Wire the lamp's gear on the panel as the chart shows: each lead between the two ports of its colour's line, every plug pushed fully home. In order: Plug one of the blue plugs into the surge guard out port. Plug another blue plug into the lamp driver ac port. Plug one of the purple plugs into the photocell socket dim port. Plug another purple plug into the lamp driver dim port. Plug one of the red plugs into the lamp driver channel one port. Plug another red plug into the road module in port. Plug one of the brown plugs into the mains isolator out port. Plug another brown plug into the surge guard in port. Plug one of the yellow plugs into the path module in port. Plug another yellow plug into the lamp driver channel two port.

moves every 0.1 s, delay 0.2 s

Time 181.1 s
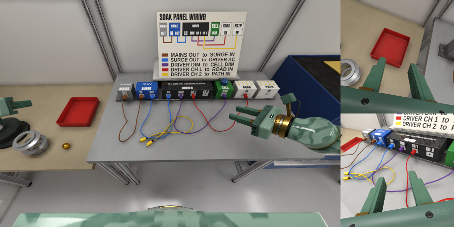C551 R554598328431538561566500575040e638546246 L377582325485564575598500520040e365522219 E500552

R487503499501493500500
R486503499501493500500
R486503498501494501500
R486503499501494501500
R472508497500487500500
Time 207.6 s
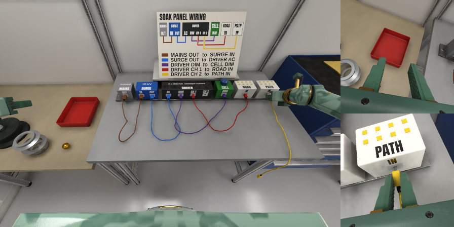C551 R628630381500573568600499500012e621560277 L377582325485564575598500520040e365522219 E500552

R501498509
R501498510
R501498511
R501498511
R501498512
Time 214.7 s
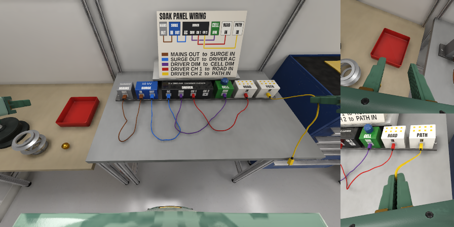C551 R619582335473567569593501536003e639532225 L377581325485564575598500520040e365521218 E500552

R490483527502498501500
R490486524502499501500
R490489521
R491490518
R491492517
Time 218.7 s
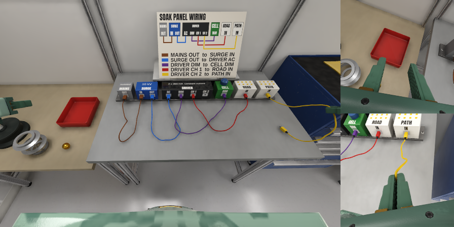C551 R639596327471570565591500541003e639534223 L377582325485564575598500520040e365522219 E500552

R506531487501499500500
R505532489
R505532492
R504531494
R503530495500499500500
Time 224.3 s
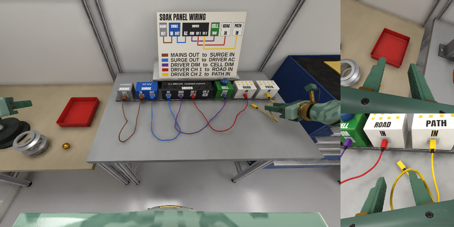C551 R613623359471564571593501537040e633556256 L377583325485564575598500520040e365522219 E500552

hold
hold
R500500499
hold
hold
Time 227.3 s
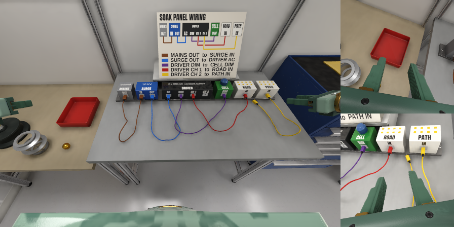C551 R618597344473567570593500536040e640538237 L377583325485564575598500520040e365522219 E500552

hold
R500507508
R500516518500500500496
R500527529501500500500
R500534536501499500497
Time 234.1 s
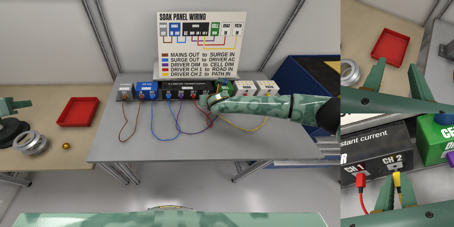C551 R543628376498564577600500502012e598561297 L377582325485564575598500520040e365522219 E500552

R500499505
R500499506
R500499507
R500499509
R500499510
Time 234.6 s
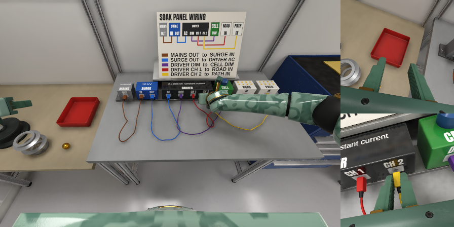C551 R543628379498564576600500502012e597561298 L377582325485564576598500520040e365522219 E500552

R500499511
R500499511
R500500501500500500500
R500500501501500500500
hold
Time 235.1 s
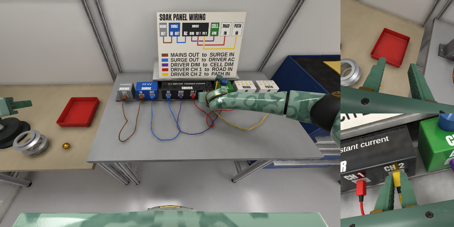C551 R543628380498565576600500503012e596560299 L377582325485564576598500520040e365522220 E500552

hold
hold
hold
R500499500502500501500
R500499498
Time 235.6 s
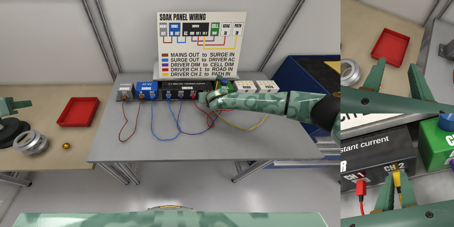C551 R543628380498565576600499502012e597560298 L377582325485564575598500520040e365522219 E500552

hold
hold
hold
R500499498500500500513
hold
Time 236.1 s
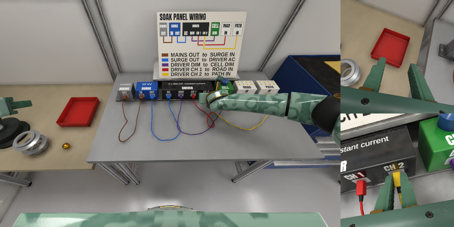C551 R543628379498564577600500502012e597561297 L377582325485564575598500520040e365522219 E500552

hold
hold
R500497498
R500492495
R501483487500500500509
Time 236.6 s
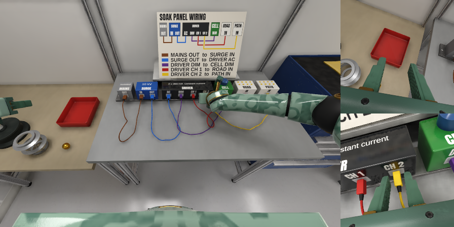C551 R543627379498564577600500503025e598561297 L377582325485564575598500520040e365522219 E500552

R502474477
R509469470500500500505
R522470467
R536472469
R546474471499501500500
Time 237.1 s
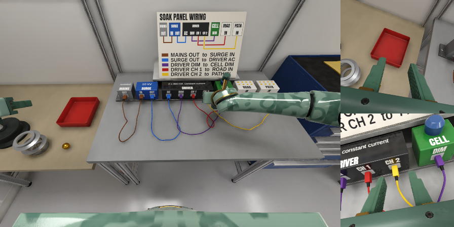C551 R548614367498563577600500503039e610554291 L378582325485564575598500519040e365522219 E500552

R550475472
R550476473499502500500
R550476474499503500500
R548476475500504500500
R548477475499505501500
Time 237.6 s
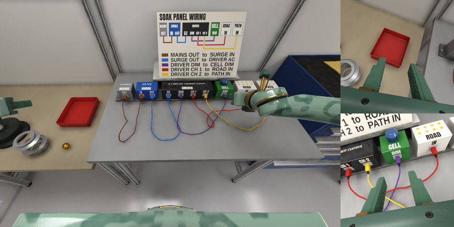C551 R573601353500564577600500500039e630545269 L377582325485564576598500519040e365522219 E500552

R549477475499506501500
R550476475499506500500
R549476474500506500500
R549478474500505501500
R548481474499505501500
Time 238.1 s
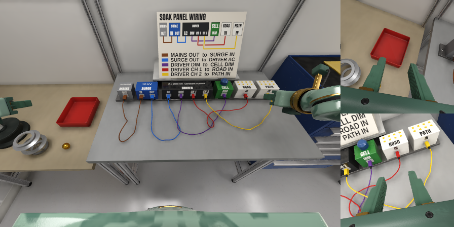C551 R599588340508564577600500490039e639539241 L377582325485564576598500519040e365522219 E500552

R544486477499504500500e500499456
R533493483500503500500e498502468
R521497490
hold
R502500499
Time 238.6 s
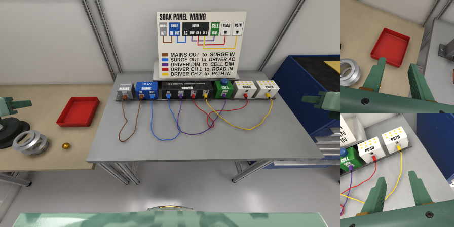C551 R619582331512564576599500485039e639538221 L377582325485564576598500520040e365522219 E500552

hold
hold
hold
hold
hold
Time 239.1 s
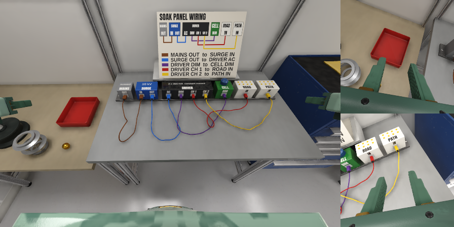C551 R620582330512564576599500484039e639538221 L377582325485564575598500520040e365522219 E500552

hold
hold
hold
hold
hold
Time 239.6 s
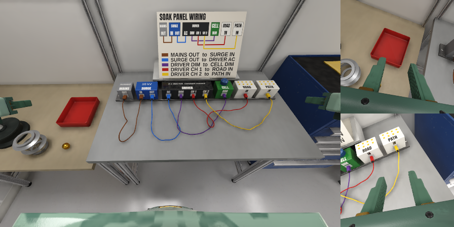C551 R620582330512564576599500484039e639538221 L377582325485564575598500520040e365522219 E500552

done
